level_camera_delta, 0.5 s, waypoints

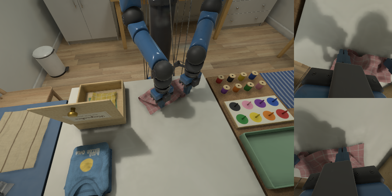R 50 580 374, 1 100 -3, -85 -1 -53, 2. L 192 579 456, 2 100 -4, -85 0 -53, 2. Base. Camera 609, -3 81 58, 100 4 0

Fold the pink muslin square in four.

R501515501500500500503 L502516502500500500501 B500500500
